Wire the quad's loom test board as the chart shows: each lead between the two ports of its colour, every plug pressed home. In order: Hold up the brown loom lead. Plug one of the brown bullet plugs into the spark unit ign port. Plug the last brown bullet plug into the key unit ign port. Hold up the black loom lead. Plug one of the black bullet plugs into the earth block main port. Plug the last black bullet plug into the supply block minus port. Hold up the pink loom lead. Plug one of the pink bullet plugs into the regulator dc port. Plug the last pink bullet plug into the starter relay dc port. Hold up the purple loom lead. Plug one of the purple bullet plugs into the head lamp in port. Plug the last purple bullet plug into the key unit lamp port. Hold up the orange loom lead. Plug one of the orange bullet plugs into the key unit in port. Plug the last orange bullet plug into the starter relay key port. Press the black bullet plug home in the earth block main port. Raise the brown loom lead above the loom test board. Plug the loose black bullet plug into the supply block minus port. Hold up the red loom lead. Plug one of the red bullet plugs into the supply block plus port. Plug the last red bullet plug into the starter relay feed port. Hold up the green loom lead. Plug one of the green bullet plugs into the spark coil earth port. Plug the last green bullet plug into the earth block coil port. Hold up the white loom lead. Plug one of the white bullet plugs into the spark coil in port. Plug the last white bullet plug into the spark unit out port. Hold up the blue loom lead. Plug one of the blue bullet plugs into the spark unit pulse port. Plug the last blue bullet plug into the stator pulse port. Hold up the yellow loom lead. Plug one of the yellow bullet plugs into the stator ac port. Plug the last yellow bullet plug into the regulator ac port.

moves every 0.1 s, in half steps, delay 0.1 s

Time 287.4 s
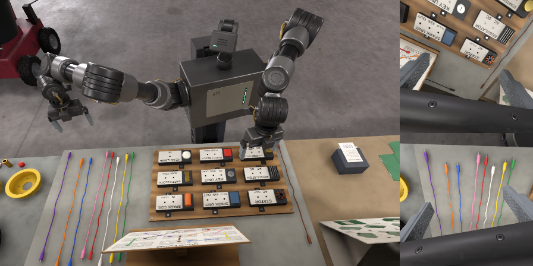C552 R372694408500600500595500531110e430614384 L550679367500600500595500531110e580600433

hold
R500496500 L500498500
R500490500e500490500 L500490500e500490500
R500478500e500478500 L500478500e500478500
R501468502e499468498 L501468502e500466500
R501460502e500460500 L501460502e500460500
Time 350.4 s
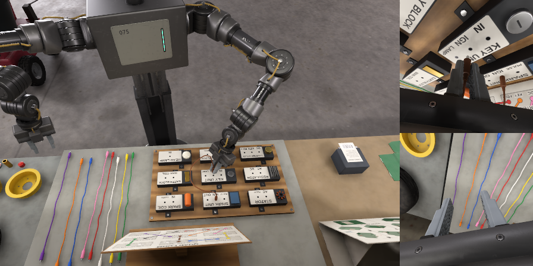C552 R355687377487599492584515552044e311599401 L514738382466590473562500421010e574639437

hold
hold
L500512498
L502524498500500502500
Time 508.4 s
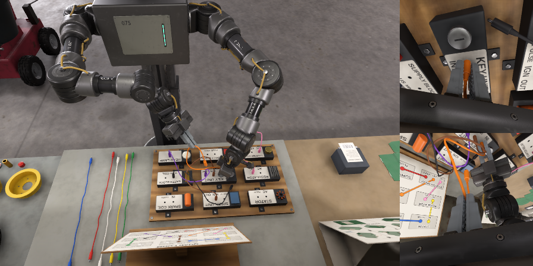C552 R494687381552579468552500585002e396626399 L523746382477597509463500407011e560639421

hold
L500500502
L504482500
R502498500 L510460497e512468503
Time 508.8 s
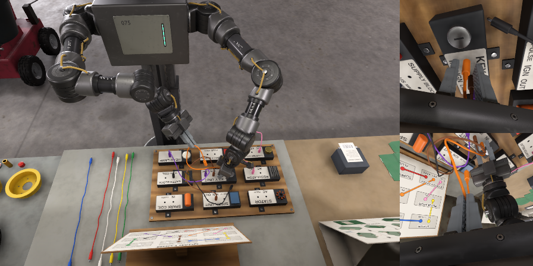C552 R494687381552579468552500585002e396626399 L523744382477597509463500407023e560638421

R509492507498496496500 L518436498e521448508
R520486516497490492500 L526418502500500500540
R528482524497484490500 L535398509500500500540
R532480525497482490500 L541384512500500500540
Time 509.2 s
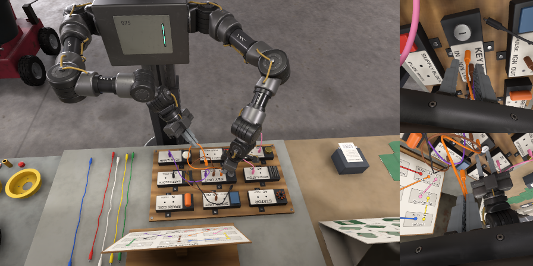C552 R497685383557576470547499588002e396626399 L528728382477597508463499407023e566626424

R537478527497480488500 L548378518502500500540
R537478529497480486500 L548378520502500500540
R535476527495480486500 L532384519502500504540e528428538
R534476525495482486500 L514394517505500508540
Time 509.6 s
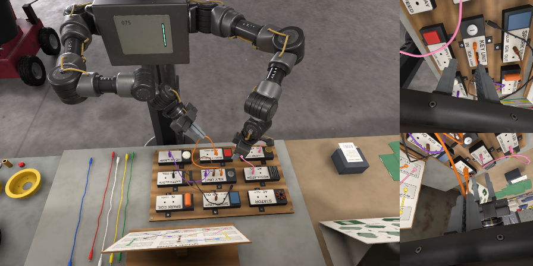C552 R505681389567570477534498594002e396628399 L537703386477597508464499407043e575611433

R532476525495482486500 L497420514507500509526
R532478525495484486500 L487450509505502508500
R528482522495486488500 L488476505503502506500
R521488514495490492500
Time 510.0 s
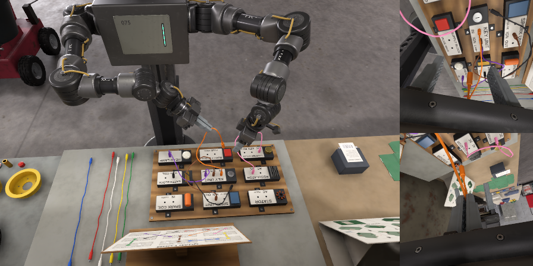C552 R511676394576563483523499597002e397630399 L536691388472595511463499407069e577605436

R511492507498494496500
R504496504 L500500500
hold
hold
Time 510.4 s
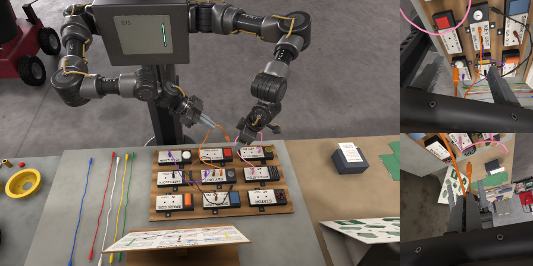C552 R513675395577562484520500598002e397631399 L536691388471595511463500407069e577605436

hold
hold
hold
hold
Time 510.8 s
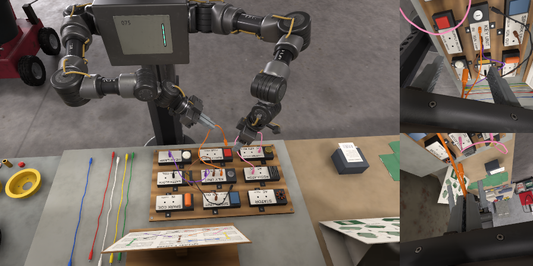C552 R513675395577562484520500598002e397631399 L536691388471595511463500407069e577605436

hold
hold
hold
hold
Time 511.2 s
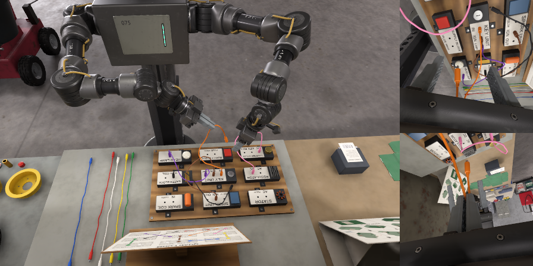C552 R513675395577562484520500598002e397631399 L536691388471595511463500407069e577605436

hold
hold
hold
hold
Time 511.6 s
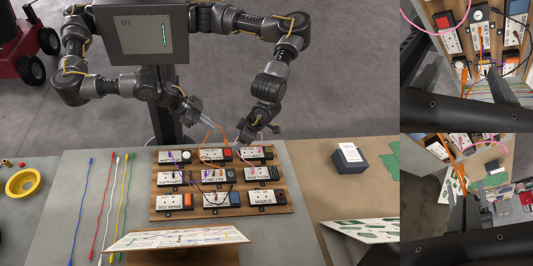C552 R513675395577562484520500598002e397631399 L536691388471595511463500407069e577605436

hold
hold
hold
L485506507500500498474
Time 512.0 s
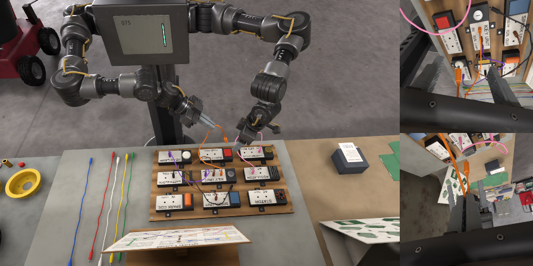C552 R513675395577562484520500598002e397631399 L536691388471595511463500407069e577605436

L469514515499498494500
L460518520
L459516518500500496500
L463514515
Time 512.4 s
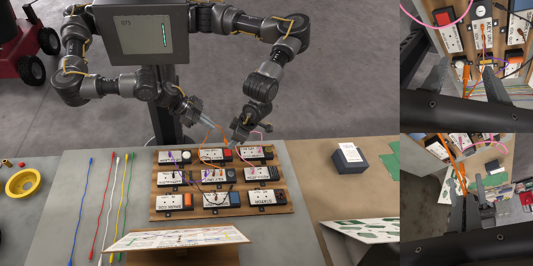C552 R513675395577562484520500598002e397631399 L529695391474596511464500407043e576606435

L471510513
L483506508
hold
hold
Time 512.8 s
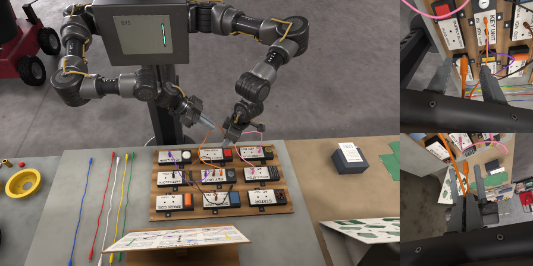C552 R513675395577562484520500598002e397631399 L525696393474596511463500407043e575607434

L500500502500500500460
L500500502500500500460
L500500500500500500460
L498498500500500500469
